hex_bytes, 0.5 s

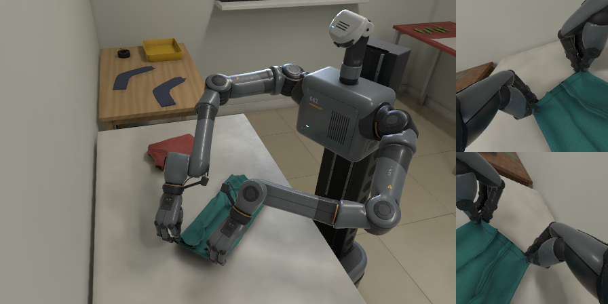R -142 838 728, 10 99 -5, -34 -1 -94, 0, tips 15 41 124, 24 49 124, 6 51 125, -13 48 121. L -19 838 663, -12 99 6, 60 2 80, 0, tips 16 -37 124, 24 -50 125, 6 -50 125, -13 -48 121. Base. Camera 1671, 1 58 81, 100 -2 0

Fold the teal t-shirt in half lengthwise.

83974E6B87887FA7F3FFF8008008008008008008008008008008008008338AD6A78837ED814FF5800800800800800800800800800800800800800800800
